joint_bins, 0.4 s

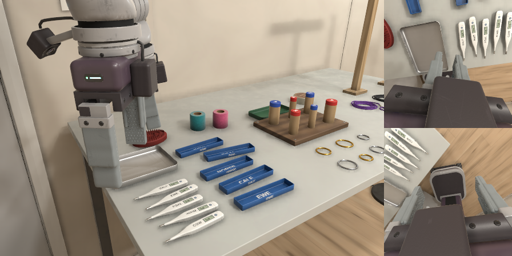R joints -15 39 28 77 0 36 15, 493 -72 991, 0 0 -100, 0 -100 0, 94. L joints -4 32 46 81 -18 14 39, 462 180 932, 12 7 -99, 30 -95 -3, 22. Torso joints 841. Camera 622 -385 1168, -12 91 -41, 99 12 -2

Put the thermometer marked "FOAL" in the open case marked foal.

128 128 128 128 128 128 128 255 100 179 123 51 100 158 217 59 128
